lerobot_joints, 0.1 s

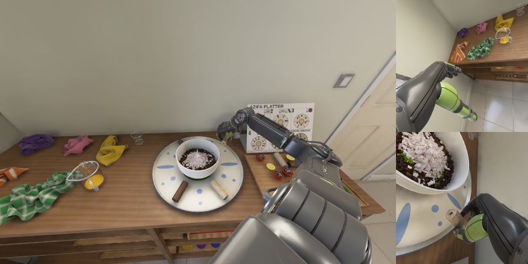R joints -1 71 8 90 73 -63 -37, 439 -557 111, 2 -32 -95, 89 44 -13, 16, tips 15 25 124, 15 68 125, 7 43 69, -10 41 61, -21 40 55. L joints 49 113 -5 108 113 -90 15, 291 439 469, 0 0 -100, -100 0 0, 96, tips 15 12 123, 21 -106 124, 4 -106 125, -13 -107 122, -28 -104 102. Torso joints 461. Base. Head -40 37. Camera 87 -56 614, 61 -51 -60, -64 -77 0
{"right_j1.pos": -1.1, "right_j2.pos": 70.9, "right_j3.pos": 8.0, "right_j4.pos": 89.7, "right_j5.pos": 73.3, "right_j6.pos": -63.0, "right_j7.pos": -36.5, "right_grip.pos": 17, "right_thumb_x.pos": 15.2, "right_thumb_y.pos": 24.7, "right_thumb_z.pos": 123.9, "right_index_x.pos": 14.8, "right_index_y.pos": 67.8, "right_index_z.pos": 124.9, "right_middle_x.pos": 6.7, "right_middle_y.pos": 43.5, "right_middle_z.pos": 68.5, "right_ring_x.pos": -9.8, "right_ring_y.pos": 40.7, "right_ring_z.pos": 61.0, "right_little_x.pos": -21.0, "right_little_y.pos": 40.4, "right_little_z.pos": 54.9, "left_j1.pos": 49.0, "left_j2.pos": 112.6, "left_j3.pos": -4.9, "left_j4.pos": 108.4, "left_j5.pos": 113.4, "left_j6.pos": -90.2, "left_j7.pos": 15.1, "left_grip.pos": 100, "left_thumb_x.pos": 15.0, "left_thumb_y.pos": 12.0, "left_thumb_z.pos": 123.1, "left_index_x.pos": 21.1, "left_index_y.pos": -105.7, "left_index_z.pos": 124.2, "left_middle_x.pos": 4.0, "left_middle_y.pos": -106.2, "left_middle_z.pos": 125.3, "left_ring_x.pos": -12.6, "left_ring_y.pos": -106.9, "left_ring_z.pos": 121.5, "left_little_x.pos": -28.1, "left_little_y.pos": -104.4, "left_little_z.pos": 102.2, "t1.pos": 461.3, "forward.pos": 0.0, "left.pos": 0.0, "turn_left.pos": 0.0, "pan.pos": -40.0, "tilt.pos": 37.2}

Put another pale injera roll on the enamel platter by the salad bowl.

{"right_j1.pos": 16.3, "right_j2.pos": 65.8, "right_j3.pos": -7.9, "right_j4.pos": 85.0, "right_j5.pos": 65.6, "right_j6.pos": -63.2, "right_j7.pos": -32.0, "right_grip.pos": 1, "right_thumb_x.pos": 15.2, "right_thumb_y.pos": 28.1, "right_thumb_z.pos": 123.3, "right_index_x.pos": 15.2, "right_index_y.pos": 64.2, "right_index_z.pos": 124.2, "right_middle_x.pos": 6.6, "right_middle_y.pos": 43.5, "right_middle_z.pos": 68.4, "right_ring_x.pos": -9.9, "right_ring_y.pos": 40.9, "right_ring_z.pos": 61.4, "right_little_x.pos": -20.6, "right_little_y.pos": 40.4, "right_little_z.pos": 54.8, "left_j1.pos": 49.0, "left_j2.pos": 112.6, "left_j3.pos": -4.9, "left_j4.pos": 108.4, "left_j5.pos": 113.4, "left_j6.pos": -90.3, "left_j7.pos": 15.1, "left_grip.pos": 100, "left_thumb_x.pos": 15.0, "left_thumb_y.pos": 12.0, "left_thumb_z.pos": 123.1, "left_index_x.pos": 21.1, "left_index_y.pos": -105.7, "left_index_z.pos": 124.2, "left_middle_x.pos": 4.0, "left_middle_y.pos": -106.2, "left_middle_z.pos": 125.3, "left_ring_x.pos": -12.6, "left_ring_y.pos": -106.9, "left_ring_z.pos": 121.5, "left_little_x.pos": -28.2, "left_little_y.pos": -104.4, "left_little_z.pos": 102.2, "t1.pos": 461.3, "forward.pos": -0.1, "left.pos": 0.0, "turn_left.pos": 0.0, "pan.pos": -39.9, "tilt.pos": 37.2}
